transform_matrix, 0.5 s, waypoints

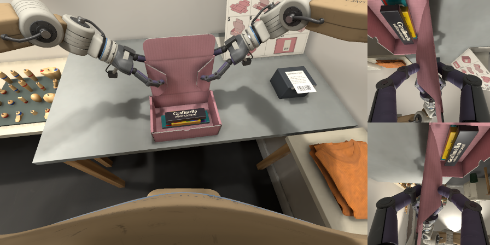R 505 -63 176, -10 76 -64, -99 -13 0, 23, tips 0 -17 144, 0 23 145. L 485 77 175, 10 -76 -64, 99 13 0, 24, tips 0 18 144, 0 -23 145. Base. Head 0 60. Camera 89 0 565, 50 0 -87, 0 -100 0
right matrix: 0.082 -0.991 -0.102 0.505 -0.637 -0.131 0.760 -0.063 -0.766 0.003 -0.642 0.176; gripper: 0.023; thumb: 0.000 -0.017 0.144; index: 0.000 0.023 0.145
left matrix: -0.086 0.991 0.101 0.485 0.638 0.133 -0.758 0.077 -0.765 0.000 -0.644 0.175; gripper: 0.024; thumb: 0.000 0.018 0.144; index: 0.000 -0.023 0.145
base: 0.000 0.000 0.000
head: 0.000 1.046

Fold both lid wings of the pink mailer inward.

right matrix: 0.082 -0.992 -0.101 0.505 -0.638 -0.130 0.759 -0.063 -0.766 0.002 -0.643 0.176; gripper: 0.005; thumb: 0.000 -0.012 0.144; index: 0.000 0.017 0.145
left matrix: -0.087 0.991 0.102 0.486 0.638 0.134 -0.759 0.078 -0.766 -0.001 -0.643 0.176; gripper: 0.005; thumb: 0.000 0.013 0.144; index: 0.000 -0.016 0.144
head: 0.000 1.044
